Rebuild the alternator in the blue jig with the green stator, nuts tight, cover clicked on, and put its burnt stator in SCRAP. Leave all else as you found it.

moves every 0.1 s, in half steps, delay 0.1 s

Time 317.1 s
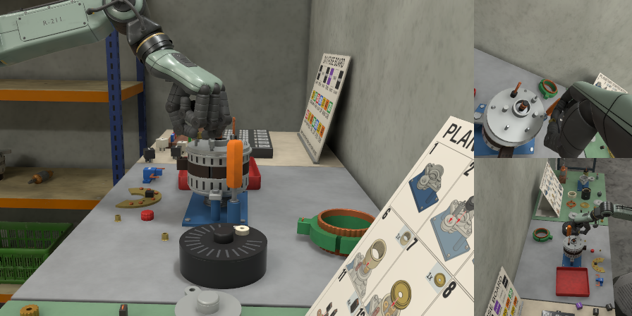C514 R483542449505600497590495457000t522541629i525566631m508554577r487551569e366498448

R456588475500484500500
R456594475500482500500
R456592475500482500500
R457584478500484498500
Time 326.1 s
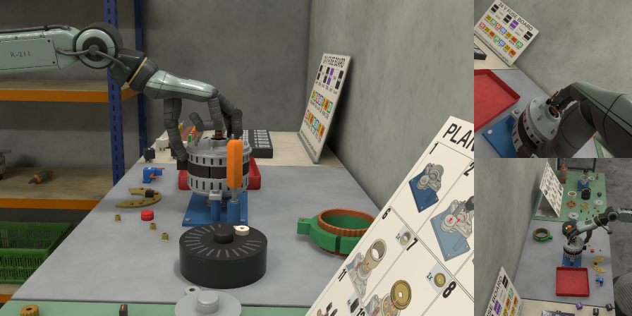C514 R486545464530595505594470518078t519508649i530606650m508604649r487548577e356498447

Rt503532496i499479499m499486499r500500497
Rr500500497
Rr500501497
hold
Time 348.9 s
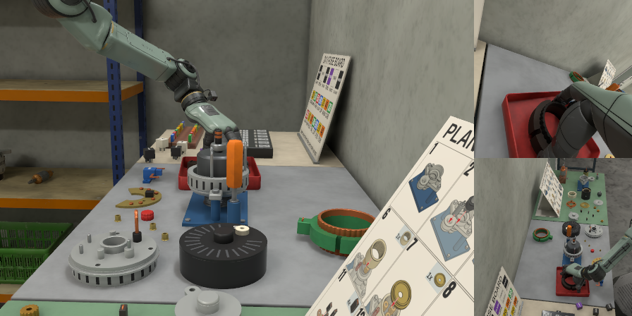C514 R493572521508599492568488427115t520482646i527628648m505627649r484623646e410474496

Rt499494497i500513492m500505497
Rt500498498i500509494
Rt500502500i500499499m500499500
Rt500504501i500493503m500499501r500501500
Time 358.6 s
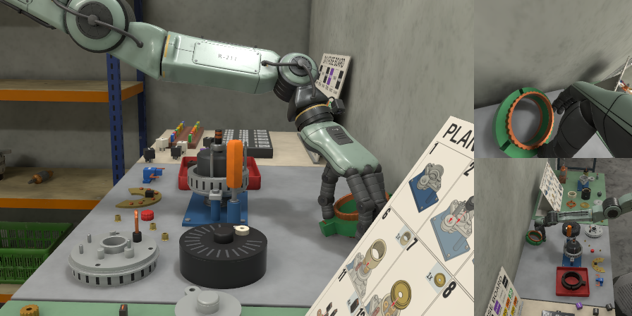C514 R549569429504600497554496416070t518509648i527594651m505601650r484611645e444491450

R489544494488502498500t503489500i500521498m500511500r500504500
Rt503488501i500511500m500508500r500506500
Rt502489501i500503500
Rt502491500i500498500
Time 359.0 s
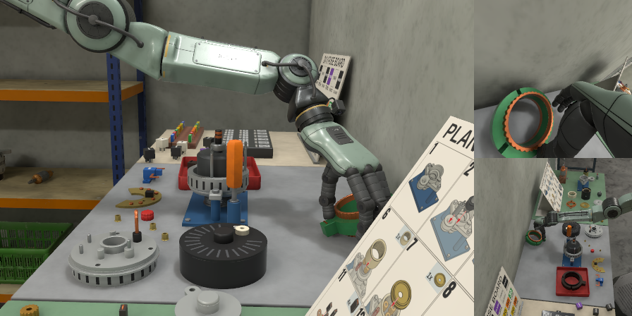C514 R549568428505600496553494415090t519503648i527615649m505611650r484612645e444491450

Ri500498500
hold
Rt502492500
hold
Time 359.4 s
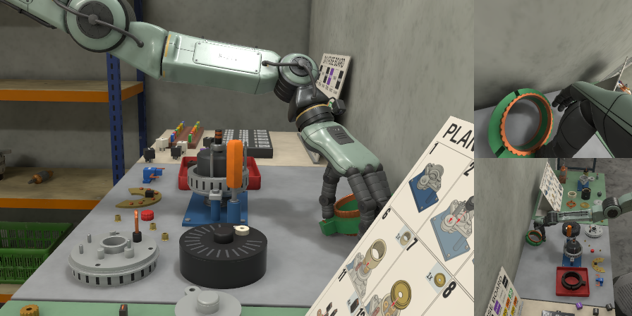C514 R549568428505600496553494415093t520500648i527612650m505612650r484613645e445491450

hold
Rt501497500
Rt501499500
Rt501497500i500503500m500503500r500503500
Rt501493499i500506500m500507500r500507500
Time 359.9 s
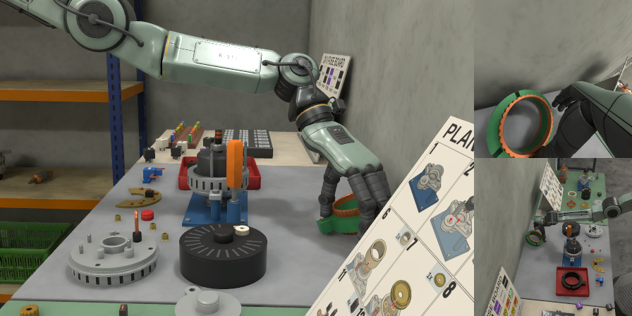C514 R549568428505600497553495415098t520496648i527612650m505612650r484613645e445491450

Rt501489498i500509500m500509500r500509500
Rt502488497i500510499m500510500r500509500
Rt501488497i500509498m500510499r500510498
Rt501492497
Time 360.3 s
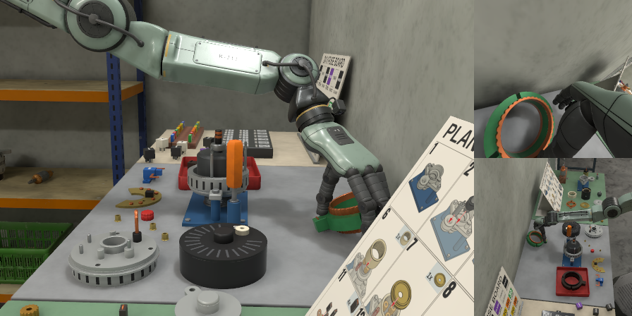C514 R549569428504600497553495415115t520485646i527623649m505622650r484623646e445491450

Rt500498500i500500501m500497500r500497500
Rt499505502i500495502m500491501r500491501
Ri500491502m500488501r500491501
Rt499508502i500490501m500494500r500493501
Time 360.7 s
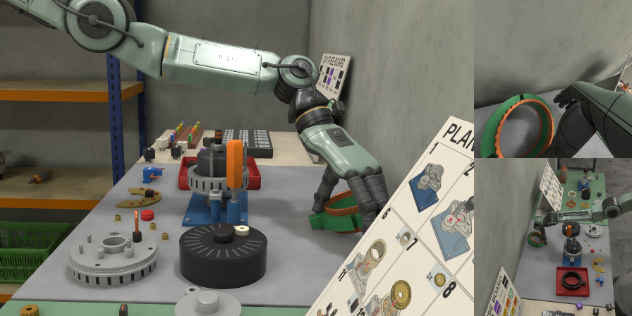C514 R549569428504600497553496415115t521476643i527626649m505623650r484623645e444491450

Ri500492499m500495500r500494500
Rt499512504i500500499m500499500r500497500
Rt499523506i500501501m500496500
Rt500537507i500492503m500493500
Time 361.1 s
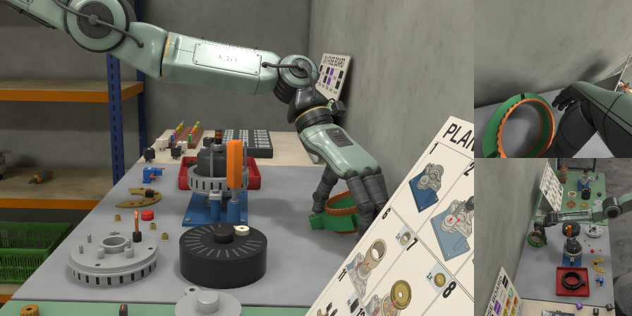C514 R549569429504600498553496415115t520478644i527614650m505615650r484615645e445491450

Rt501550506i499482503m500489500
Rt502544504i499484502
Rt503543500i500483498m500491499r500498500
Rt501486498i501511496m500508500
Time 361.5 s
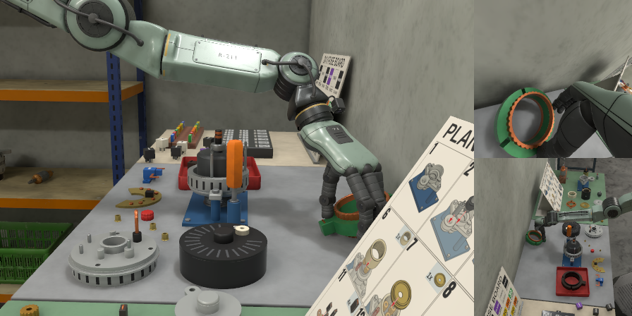C514 R549568429504600497553496415071t518513650i526601654m505605650r484615645e445490450

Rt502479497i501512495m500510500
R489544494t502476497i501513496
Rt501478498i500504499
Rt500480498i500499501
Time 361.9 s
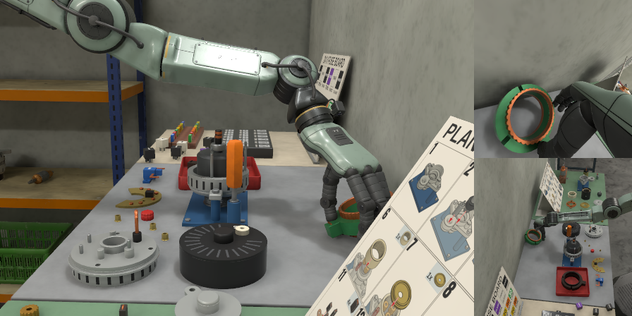C514 R549569428505600495553494415086t520508648i527614649m505612650r484613645e444491451

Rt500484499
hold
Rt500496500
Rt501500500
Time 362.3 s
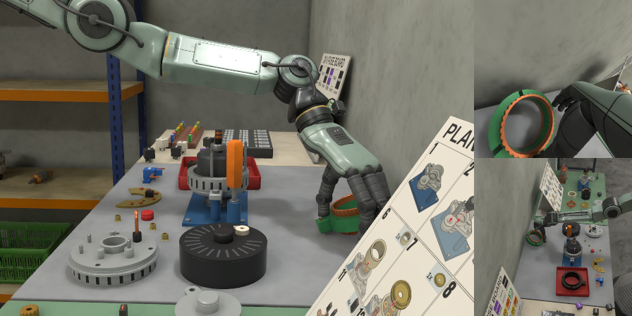C514 R549569428505600496553494415104t519490647i527613649m505612650r484613645e445491450

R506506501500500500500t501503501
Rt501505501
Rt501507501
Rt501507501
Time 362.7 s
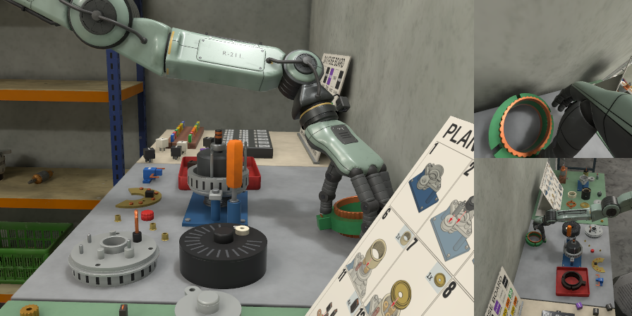C514 R551567428504600499553498415102t520492647i527613650m505612650r484613645e446489449

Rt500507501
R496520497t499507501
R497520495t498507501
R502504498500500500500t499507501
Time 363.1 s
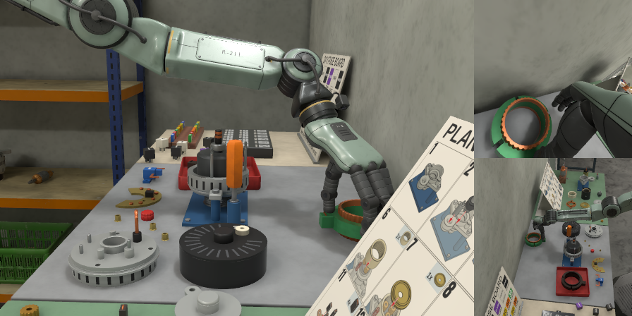C514 R550567429504600499553497415097t521497648i527613650m505612650r484613645e445489450

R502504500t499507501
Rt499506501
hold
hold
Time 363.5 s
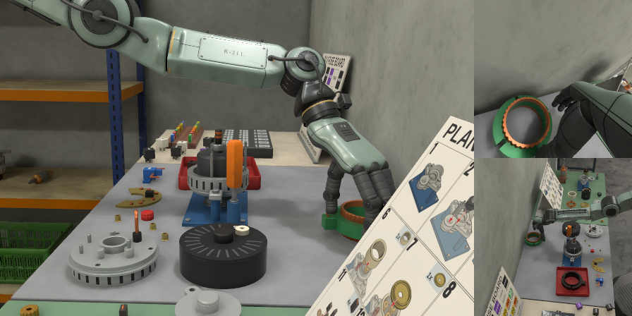C514 R551567429503600500553499415092t519501648i527613650m505612650r484613645e446489449

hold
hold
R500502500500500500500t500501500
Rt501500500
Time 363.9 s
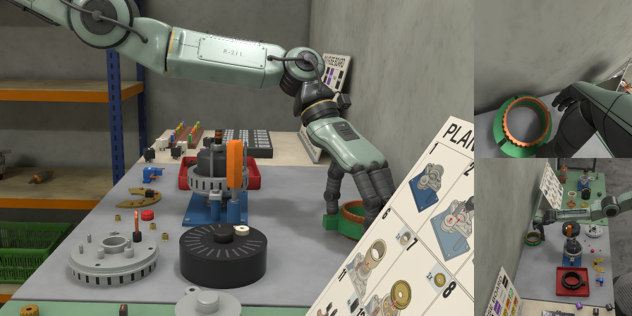C514 R551567429504600500553498415090t519503649i527613650m505612650r484613645e446489450

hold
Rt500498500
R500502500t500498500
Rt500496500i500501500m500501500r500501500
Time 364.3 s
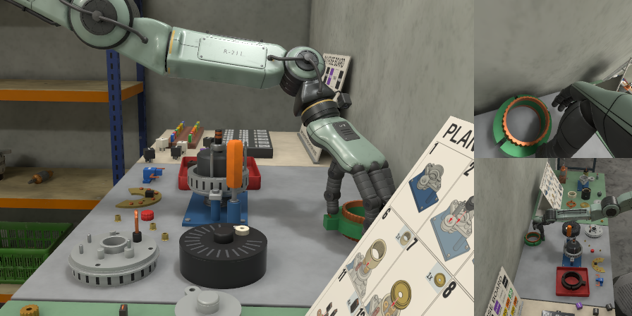C514 R551567429504600500553498415090t520503649i527613650m505612650r484613645e445489449

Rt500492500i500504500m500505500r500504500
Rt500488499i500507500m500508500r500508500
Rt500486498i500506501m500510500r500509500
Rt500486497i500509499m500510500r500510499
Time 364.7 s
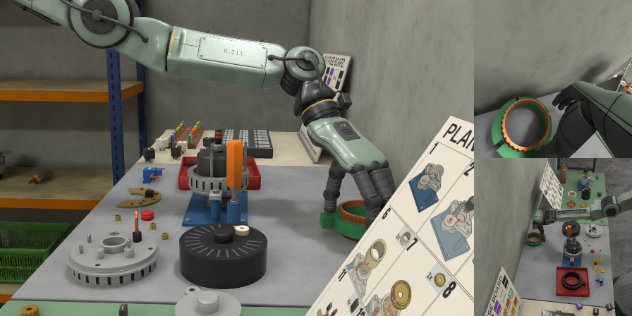C514 R551567429504600500553498415107t520493649i527619650m505619650r484620645e446489449

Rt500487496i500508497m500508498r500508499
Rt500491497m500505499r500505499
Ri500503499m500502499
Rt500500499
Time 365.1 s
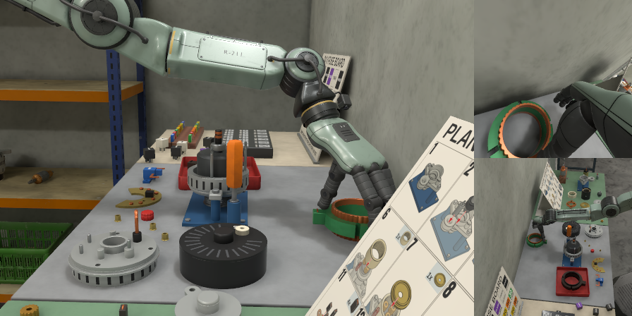C514 R551567429503600500553498415115t520479645i528628647m505629648r484629644e445489450

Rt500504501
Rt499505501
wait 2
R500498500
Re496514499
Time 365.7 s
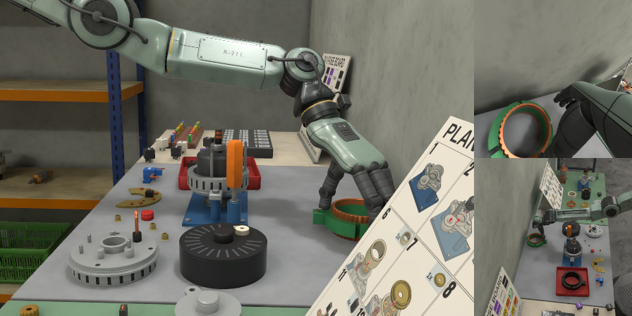C514 R551567429504600500553498415115t519483645i528628648m505629648r484629644e445489450

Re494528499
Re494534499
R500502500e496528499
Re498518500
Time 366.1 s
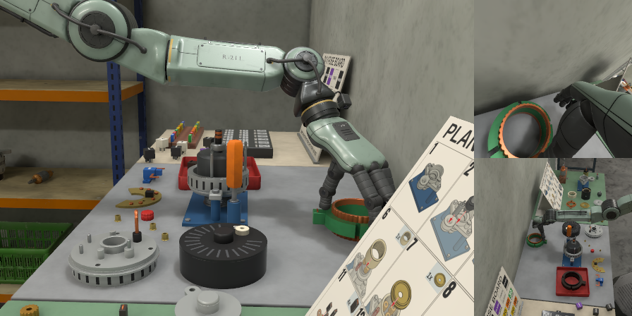C514 R551567429504600500553498415115t519483645i528628648m505629648r484629644e444494450

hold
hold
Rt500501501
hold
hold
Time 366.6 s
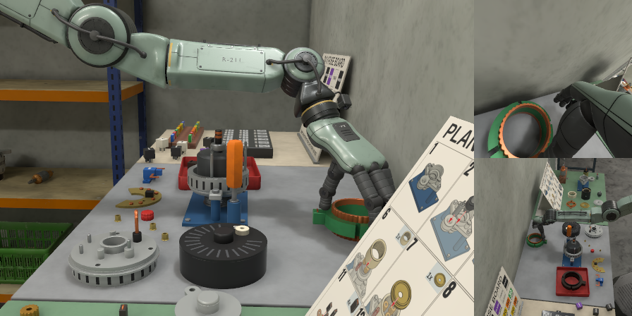C514 R551567429504600500553498415115t519484646i527628648m505629648r484629644e444496450

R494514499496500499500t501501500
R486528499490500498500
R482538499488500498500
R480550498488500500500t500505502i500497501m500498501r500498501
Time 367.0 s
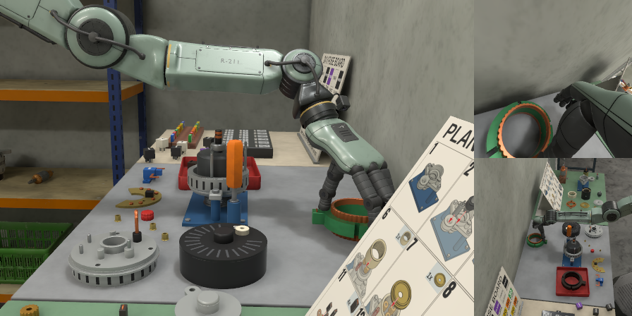C514 R550567428505600498553496415115t520481645i527628648m505629648r484629644e443497450

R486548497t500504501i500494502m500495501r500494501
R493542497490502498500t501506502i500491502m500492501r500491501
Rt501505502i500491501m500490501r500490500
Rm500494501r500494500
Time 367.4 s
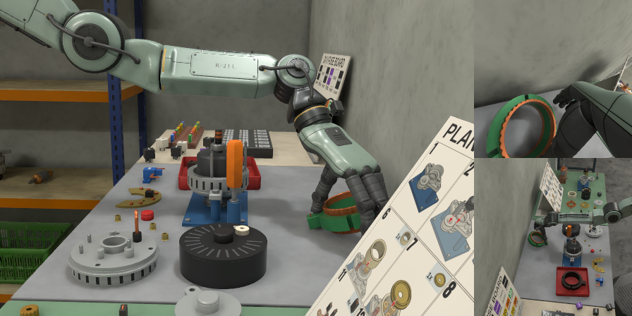C514 R548569429504600497553495416115t518479644i527622650m505624649r484623645e442499450

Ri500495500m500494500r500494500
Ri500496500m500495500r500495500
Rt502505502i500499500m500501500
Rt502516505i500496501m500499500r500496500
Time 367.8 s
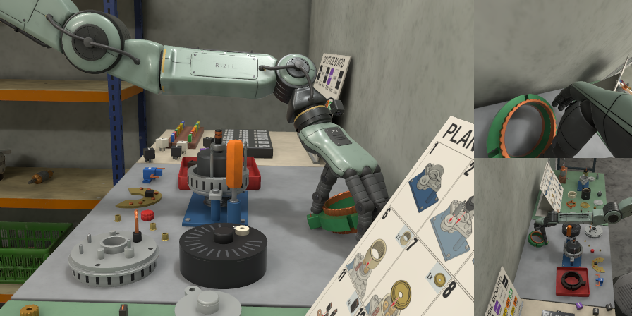C514 R548569429504600497553495415115t518479644i527614650m505615650r484614645e442499450

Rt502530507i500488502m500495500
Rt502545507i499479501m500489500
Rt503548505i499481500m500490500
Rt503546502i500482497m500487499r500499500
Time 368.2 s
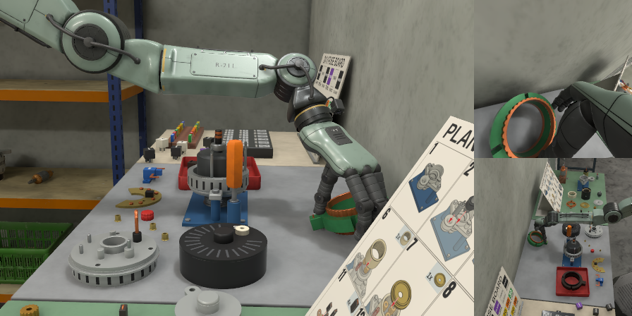C514 R548568429505600498553496415095t518491648i527601652m505609650r484610645e442499450

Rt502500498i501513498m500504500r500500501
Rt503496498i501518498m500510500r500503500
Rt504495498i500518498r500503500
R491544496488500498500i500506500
